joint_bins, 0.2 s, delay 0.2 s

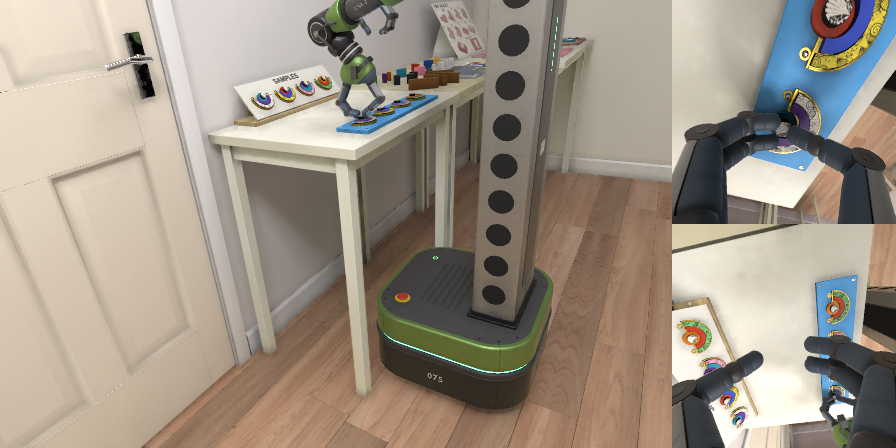R joints -18 -24 123 -17 -62 -153, 362 -158 1003, 0 0 -100, -100 9 0, 40, tips 0 -29 129, 12 28 130, -12 28 131. L joints -9 -17 87 16 -107 24, 242 164 825, 0 -1 -100, -96 -27 0, 6, tips 0 11 128, 12 -12 131, -12 -12 130. Torso joints 828. Base. Camera -367 1168 1087, 53 -73 -44, -83 -55 -9

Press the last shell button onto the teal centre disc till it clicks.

128 128 128 128 128 128 80 128 128 128 128 128 128 128 128 128 128 129 125 128 129 127 0 128 128 128 128 128 128 128 128 128 128 128 128 128
